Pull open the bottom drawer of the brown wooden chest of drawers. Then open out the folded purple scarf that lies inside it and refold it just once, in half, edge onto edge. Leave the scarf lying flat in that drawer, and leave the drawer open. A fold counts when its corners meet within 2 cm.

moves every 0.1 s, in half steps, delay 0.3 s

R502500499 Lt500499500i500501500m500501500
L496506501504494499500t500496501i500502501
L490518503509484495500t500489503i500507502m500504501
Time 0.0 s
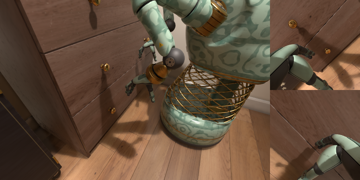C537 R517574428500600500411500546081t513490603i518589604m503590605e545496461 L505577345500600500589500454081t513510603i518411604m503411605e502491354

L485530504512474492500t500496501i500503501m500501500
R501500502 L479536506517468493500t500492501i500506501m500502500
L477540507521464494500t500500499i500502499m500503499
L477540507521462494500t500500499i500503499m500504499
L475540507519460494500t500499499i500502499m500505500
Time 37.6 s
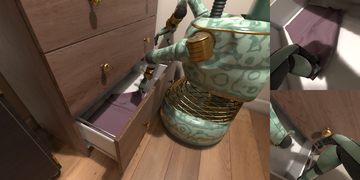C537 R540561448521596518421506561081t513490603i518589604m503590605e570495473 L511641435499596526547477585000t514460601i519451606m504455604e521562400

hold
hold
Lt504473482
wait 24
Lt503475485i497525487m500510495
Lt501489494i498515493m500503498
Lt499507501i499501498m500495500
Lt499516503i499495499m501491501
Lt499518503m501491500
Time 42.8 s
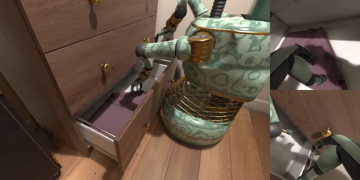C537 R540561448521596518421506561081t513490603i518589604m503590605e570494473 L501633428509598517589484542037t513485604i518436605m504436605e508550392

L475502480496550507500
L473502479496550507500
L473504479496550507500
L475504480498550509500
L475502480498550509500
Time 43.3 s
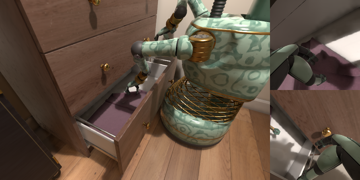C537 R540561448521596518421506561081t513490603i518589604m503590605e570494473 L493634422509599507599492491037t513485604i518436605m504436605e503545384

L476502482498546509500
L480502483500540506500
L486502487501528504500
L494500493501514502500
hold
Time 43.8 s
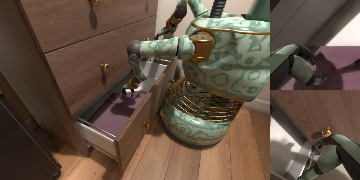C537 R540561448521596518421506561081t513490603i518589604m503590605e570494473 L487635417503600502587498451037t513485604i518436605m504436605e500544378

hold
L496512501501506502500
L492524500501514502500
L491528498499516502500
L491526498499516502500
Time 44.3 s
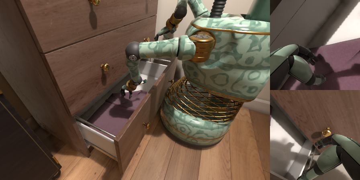C537 R540561448521596518421506561081t513490603i518589604m503590605e570494473 L485636415502600502580499440037t513485604i518436605m504436605e499544374

L492526500501516502500
L491524498500516500500t500498500i500503500m500503500
L492514500500510500500t501492499i500504500m500502500
L495504504t500497500i500502500m500502500
L497502503t500497500i500502500
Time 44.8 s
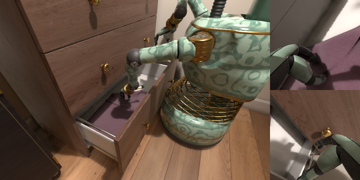C537 R540561448521596518421506561081t513490603i518589604m503590605e570494473 L483643415501600502570500429037t513485604i518436605m504436605e500551373

L497502505t501485497i500510498m500505499
L497500505t503471490i499519495m500510498
L497500505t504467485i499523492m500512497
L497500503t503476487i499518493m500511497
L497500503t502481490i500516494m500508498
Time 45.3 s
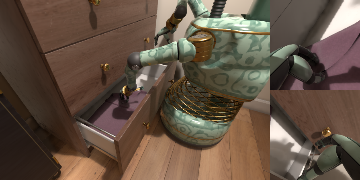C537 R540561448521596518421506561081t513490603i518589604m503590605e570494473 L481645416501600502567501426025t513478604i518441604m504441604e501553372

L497500505t503481489i500517493m500506498
L497500505t502480489i499518492m500506498
L497500505t501479488i495518492m501508498
L495500506t501479488i496519491
L495500504t503478487i499521490m501507497
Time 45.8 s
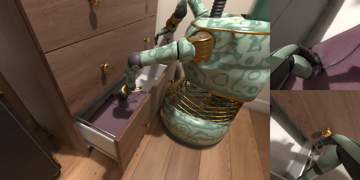C537 R540561448521596518421506561081t513490603i518589604m503590605e570494473 L480645417501600502567500426000t517461599i522452603m503452602e501553374

L497500503i500522490m500508497
hold
Lt503477486i498522489
Lt503476485i499523488m500508496
hold
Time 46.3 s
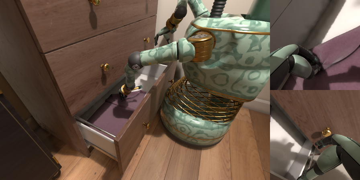C537 R540561448521596518421506561081t513490603i518589604m503590605e570494473 L479645418501600501567500426000t515461600i517451604m504455603e501553375

Lt503475485m501508496
hold
L500498500501500502500
L504484505502498506500i498524488
L507468508503496510500e492478502
L507458510503496512500t502475484e491470498
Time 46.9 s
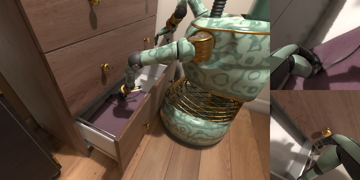C537 R540561448521596518421506561081t513490603i518589604m503590605e570494473 L479644418501600502567501426000t515460601i518451605m505456603e501553375

L507458510505496509500i498525487m499508496
L506474507502496506500
L502490501501498502500
Lt502475484
Li498526486
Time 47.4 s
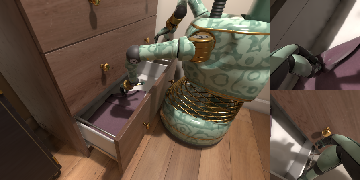C537 R540561448521596518421506561081t513490603i518589604m503590605e570495473 L480636421493600504569508428000t516459601i518451605m504459602e500547375

hold
Li498527486m500504498
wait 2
Lt501475484i498528486
hold
Li498529485
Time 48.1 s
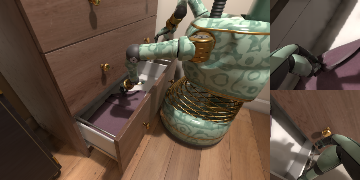C537 R540561448521596518421506561081t513490603i518589604m503590605e570495473 L480635421493600504569508428000t516458600i518450606m503464600e499546375

R500502500 Lm501502500
R500506500
R502514499e498514501 Lm501502499e498500501
R502524499e501526502 L500498500m500504497e496502499
R502530499e502534501 Lt501475483m499504497e495502497
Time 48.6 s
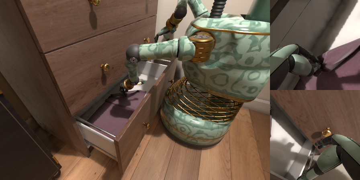C537 R540561448521596518421506561081t513490603i518589604m503590605e569495473 L480635421493600504569508428000t516457601i518449607m504463601e499546375

R502532499e501536502 Le497502497
R502534499e501536502 Le498502499
R500534500e501536502 Li497531484e499502498
R500532500e501534502 L502500499e499504498
R502526499e499528502 Le499504498
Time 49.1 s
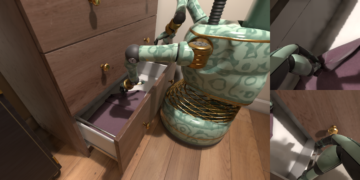C537 R540569447521596518421506561081t513490603i518589604m503590605e570503472 L480635421493600505569508428000t517457601i518449607m504465600e498546374

R502518499e498518501 L500500500
Re498510501
hold
hold
hold
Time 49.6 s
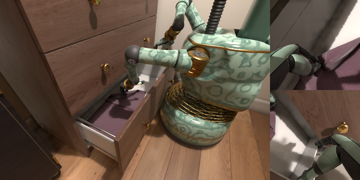C537 R540575447521596518421506561081t513490603i518589604m503590605e570509472 L480635421493600504569508428000t517457601i518449607m504465600e498547373

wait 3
L495492524505498509500
L488486551509498518500
L485488569513496523500
L483492578515496525500
L482506576513498523500
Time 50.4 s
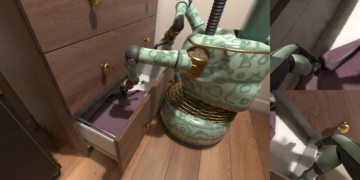C537 R540575447521596518421506561081t513490603i518589604m503590605e570509473 L479634425488599507570513429000t517457601i519449607m504465599e499548377

L481518572512498519500
R500502500 L484524561508500512500
L487524550507500508500
L489524541
L491524534502502501500
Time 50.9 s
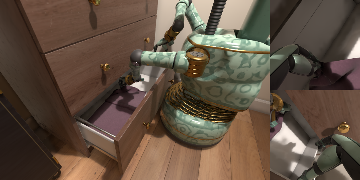C537 R540575447521596518421506561081t513490603i518589604m503590605e570509473 L474635443470594516567533433000t517456601i519449607m504466599e504557387

L492520529
L494514523500502500500
L498508513m500501500
hold
hold
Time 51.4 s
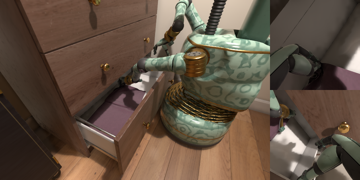C537 R540576447521596518421506561081t513490603i518589604m503590605e569509473 L471641454467592519565537434000t517456601i519449607m504466599e511569394

hold
hold
L501498498496510507500
L502496499491522513500
L504494499490528517500
L503496497490532522500
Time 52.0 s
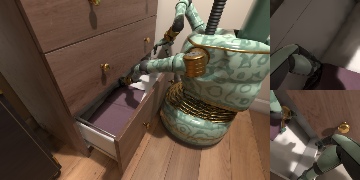C537 R540576447521596518421506561081t513490603i518589604m503590605e569509473 L470642456467592519564537433000t517456600i519449607m504465600e513572395

L503496497488536524500
L504498499486536525500
L502498499486536525500
L502500499486536525500
L504502499486534525500m500502499
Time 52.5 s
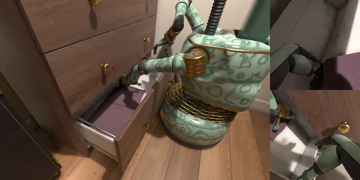C537 R540576447521596518421506561081t513490603i518589604m503590605e569509473 L470641456456587521534539414000t517455600i519449607m504466600e511571393

L504502499486534525500
L503502497490530522500
L503502497492524517500
L502500499496512509500t500476484
L502500499499504504500
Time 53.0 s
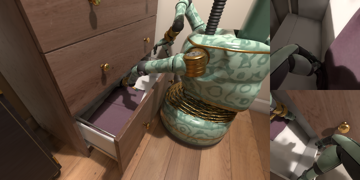C537 R540576447521596518421506561081t513490603i518589604m503590605e569509473 L470641456445579527499531405000t518455600i519449607m505464601e511571392

hold
L502498499
hold
hold
hold
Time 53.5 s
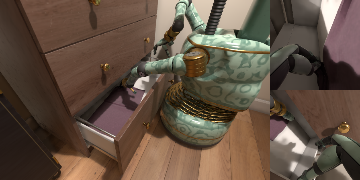C537 R540576447521596518421506561081t513490603i518589604m503590605e569509473 L470642456442575530486527405000t518455600i520449607m505464601e511573392

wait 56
L493502504490492501500
L486504510484486501500
L492500509487490500500
hold
hold
L501500498
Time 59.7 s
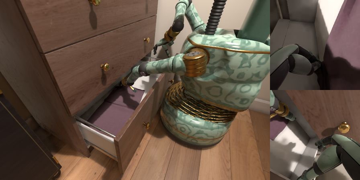C537 R540576447521596518421506561081t513490603i518589604m503590605e569509473 L469642457440577521492520402000t518455600i519448607m505464601e513573394

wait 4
Lt500478485i496529486m499503498
Lt498490494i497521491m499497501
Lt495511502i499505497m499486504
Lt494523504i498496498m500480504
Lt494525504i496493498m499481503
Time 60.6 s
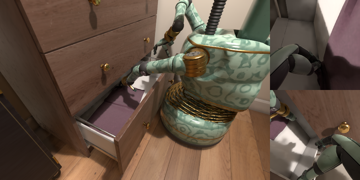C537 R540576447521596518421506561081t513490603i518589604m503590605e569509473 L468643457440578520493519402000t519455600i520448607m505464601e513573394

Lt496521503m499486501
Lt499508501i499496500m499495501
Lt500501500i500499500m500500501
L504496499502500501500t501500500i500498500m500501500
L507486496509498502500
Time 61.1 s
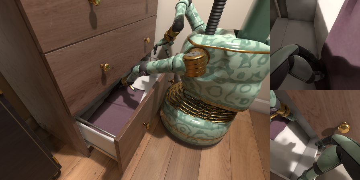C537 R540576447521596518421506561081t513490603i518589604m503590605e569509473 L468643457440578520492519402026t512481605i517443605m503441605e513573394

L510476491515494500500t500504500i500496500m500496499
L511470486519490501500t500503500m500496500e477472484
L514466483521490500500t500505500i500495500m500494500e475472480
L518464476518490497500t500504500i500496500
L525464466512490490500t500505500i500495500m500495500
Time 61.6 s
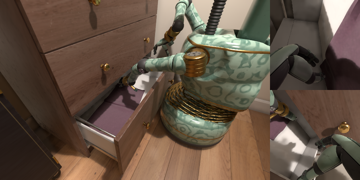C537 R540576447521596518421506561081t513490603i518589604m503590605e569509473 L470639456439576524495527404029t513482604i518440605m503440605e511569394

L535462450501488481500t500505500i500495500m500495500
L543464440492488471500t500505500i500495500m500495500
L547464432490486465500t500505500i500495500m500495500
L548464430489486464500t500505500i500496500m500496500
L548466430491486463500t500506500i500495500m500495500
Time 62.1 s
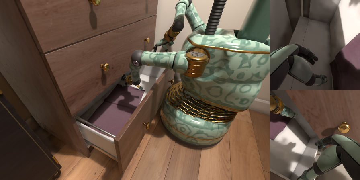C537 R540576447521596518421506561081t513490603i518589604m503590605e569509473 L478628444446581523511534407044t513489605i518432605m503432605e503552386

L545468433494484464500i500496500m500496500
L540472443495486468500t500505500i500495500m500495500
R502500501 L531480456497490474500m500497500
L516490477498494486500
hold
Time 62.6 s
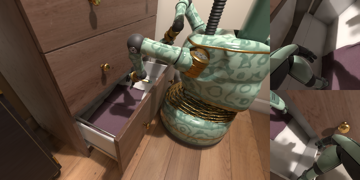C537 R540576447521596518421506561081t513490603i518589604m503590605e569510473 L491619426472595512533521408058t512496605i518425605m503425605e501534374

hold
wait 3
L499502498
hold
hold
L505494488495490491500t500501500i500499500m500499500
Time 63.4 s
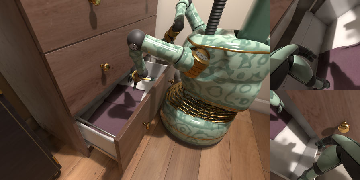C537 R540576448521596518421506561081t513490603i518589604m503590605e570510473 L493618423478597511536518409062t512498605i518423605m503424605e501532372

L508490477493480483500t500503500i500497500m500497500
L509488468493472475500
L512486461494466471500t500504500i500497500m500496500
L511484459493464469500t500502500
L511484459495464468500t500503500i500497500m500497500
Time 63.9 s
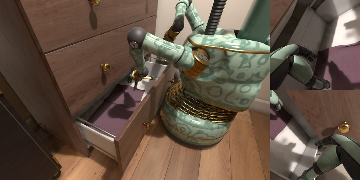C537 R540576448521596518421506561081t513490603i518589604m503590605e570510473 L494617420483598507544514411064t512499605i518422605m503423605e502530371

L511486457497464470500
L511486459500462471500t500503500i500497500m500497500
L511486459502462470500
L511488459504464472500t500502500i500498500m500497500
L511490466503468476500
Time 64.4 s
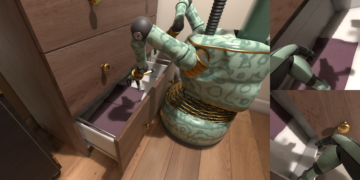C537 R540576448521596518421506561081t513490603i518589604m503590605e570510473 L498614409511599501572493431073t512504605i518418605m503418605e506521365

L509492472503474480500
L504494484503486489500
L501498496501496498500
hold
hold
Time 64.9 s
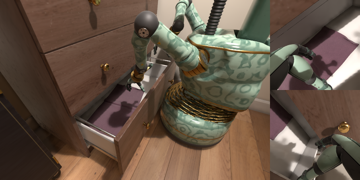C537 R540576448521596518421506561081t513490603i518589604m503590605e570510473 L501610399534593513586474456079t512506604i518415605m503415605e509517355

R500498500
R500492500e499492498 L502492499e498496499
R502482499e498480499 L502480499e498484499
R502470499e498470501 L500468500e498472501
R502458499e501462502 L500458500e501460504
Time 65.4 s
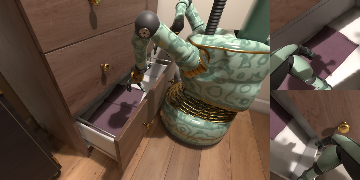C537 R540575448521596518421506561081t513490603i518589604m503590605e570509473 L501610399534593513586474457079t512506604i518415605m503415605e509517355

R500448500e505456503 L500448500e506450505
R500450500e502456501 L502450499e505450503
R502458499e501460502 L502456501e501458502
R502460501e498462501 L502460501e499462502
R502460501e498460501 L500460500e499460502
